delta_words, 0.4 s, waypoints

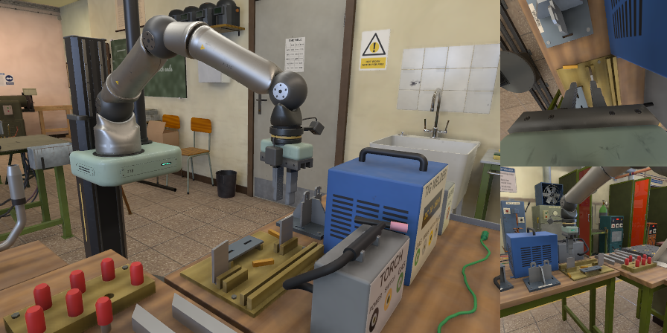R 76 233 677, 0 100 1, 64 1 -77, 25. Camera 354, 0 24 97, 100 -1 0

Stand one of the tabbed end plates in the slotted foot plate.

R left 9 down 12 near 37 ccw 10
